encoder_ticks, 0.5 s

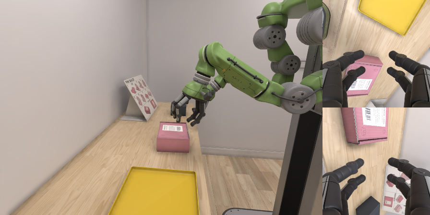R joints -6 -39 27 130 22 -83 26, 449 -167 154, 74 5 -67, 67 4 74, 45, tips 18 -30 147, 18 30 147, -18 30 146, -18 -30 147. L joints -6 -37 83 76 131 129 -19, 487 171 186, 34 2 -94, 86 39 32, 45, tips 19 31 147, 18 -30 146, -18 -30 147, -18 31 147. Torso joints 727. Base. Camera 497 867 418, 11 -96 -26, -99 -12 1
1981,1608,2357,3524,2298,1103,2344,45,18,-30,147,18,30,147,-18,30,146,-18,-30,147,1984,1629,2992,2918,3533,3515,1834,45,19,31,147,18,-30,146,-18,-30,147,-18,31,147,727,0,0,2048

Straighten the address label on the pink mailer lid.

done
